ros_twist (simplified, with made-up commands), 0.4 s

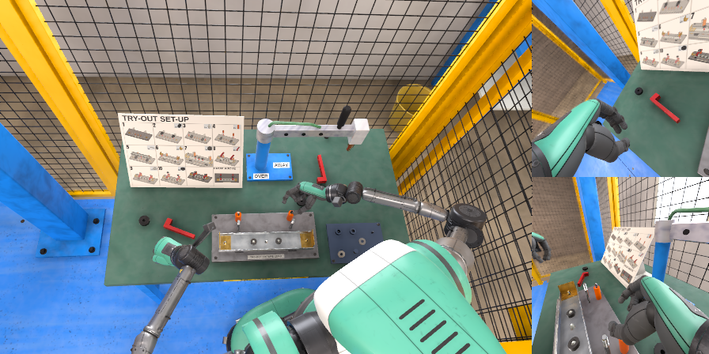R 412 -87 138, -10 68 -72, 93 32 18, 22, tips 15 21 124, 15 73 125, 6 43 74, -10 41 65, -22 39 59. L 407 329 171, 0 0 -100, -81 -58 0, 14, tips 15 -33 124, 23 -61 125, 7 -61 125, -10 -41 66, -21 -39 59. Base. Camera 54 286 1336, 37 -26 -89, -43 -90 8

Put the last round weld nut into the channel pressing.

right_twist: {linear: {x: 0.063, y: -0.076, z: -0.004}, angular: {x: 0.05, y: -0.08, z: -0.72}}
right_gripper: {position: 0.022}
right_thumb: {thumb_x: 0.000, thumb_y: 0.000, thumb_z: 0.000}
right_index: {index_x: 0.000, index_y: 0.000, index_z: 0.000}
right_middle: {middle_x: 0.000, middle_y: 0.000, middle_z: 0.000}
right_ring: {ring_x: 0.000, ring_y: -0.001, ring_z: 0.002}
right_little: {little_x: 0.000, little_y: 0.000, little_z: 0.000}
left_twist: {linear: {x: 0.000, y: 0.000, z: 0.000}, angular: {x: 0.00, y: 0.00, z: 0.00}}
left_gripper: {position: 0.013}
left_thumb: {thumb_x: 0.000, thumb_y: 0.000, thumb_z: 0.000}
left_index: {index_x: 0.000, index_y: 0.000, index_z: 0.000}
left_middle: {middle_x: 0.000, middle_y: 0.000, middle_z: 0.000}
left_ring: {ring_x: 0.000, ring_y: 0.000, ring_z: 0.000}
left_little: {little_x: 0.000, little_y: 0.000, little_z: 0.000}
cmd_vel: {linear: {x: 0.000, y: 0.000}, angular: {z: 0.000}}
